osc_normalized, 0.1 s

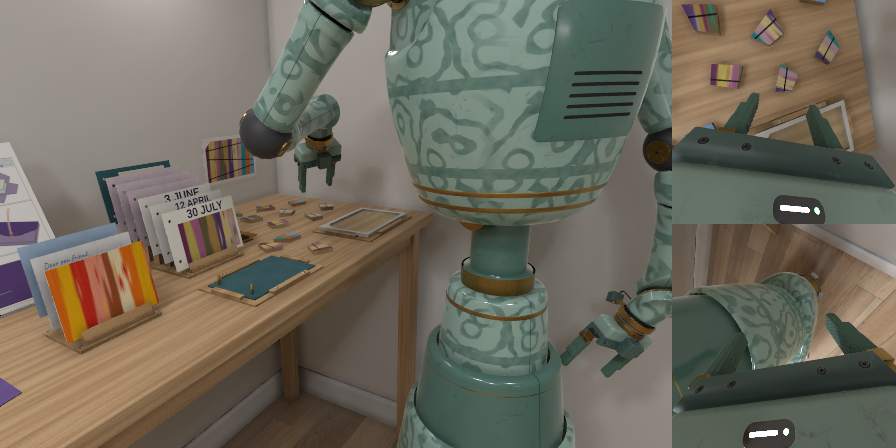R -10 -253 568, 38 31 -87, -15 -91 -39, 110. L 512 169 910, 44 -7 -90, 10 -99 12, 67. Base. Camera -604 542 1139, 90 -34 -28, -36 -93 -2

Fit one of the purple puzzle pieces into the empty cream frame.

[0.000, 0.000, 0.000, 0.000, 0.000, 0.000, -1.00, 0.000, 0.000, 0.000, 0.000, 0.000, 0.000, -0.22, 0.032, 0.008, -0.014]
